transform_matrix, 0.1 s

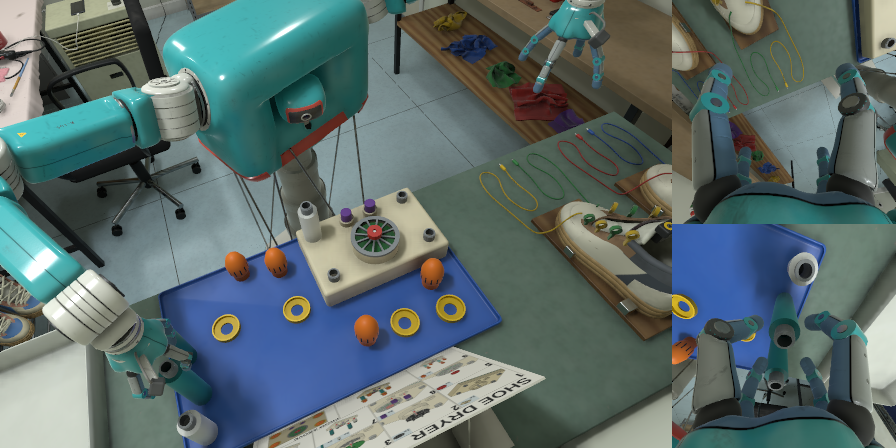R 363 -560 987, 0 0 -100, -75 -66 0, 62, tips 0 -38 123, 38 0 123, 0 38 123, -37 0 123. L 521 298 1145, 0 0 -100, 0 -100 0, 126, tips 0 73 123, 73 0 123, 0 -73 123, -73 0 123. Base. Camera 761 -469 1631, -48 37 -80, 70 71 -9
right matrix: 0.658 -0.753 -0.001 0.363 -0.753 -0.658 0.002 -0.560 -0.002 0.000 -1.000 0.987; gripper: 0.062; thumb: 0.000 -0.038 0.123; index: 0.038 0.000 0.123; middle: 0.000 0.038 0.123; ring: -0.037 0.000 0.123
left matrix: 1.000 0.000 -0.004 0.521 0.000 -1.000 -0.003 0.298 -0.004 0.003 -1.000 1.145; gripper: 0.126; thumb: 0.000 0.073 0.123; index: 0.073 0.000 0.123; middle: 0.000 -0.073 0.123; ring: -0.073 0.000 0.123
base: 0.000 0.000 0.000

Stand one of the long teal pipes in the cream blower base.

right matrix: 0.665 -0.747 0.006 0.362 -0.747 -0.665 0.000 -0.559 0.004 -0.004 -1.000 0.953; gripper: 0.054; thumb: 0.000 -0.034 0.123; index: 0.033 0.000 0.123; middle: 0.000 0.033 0.123; ring: -0.031 0.000 0.123
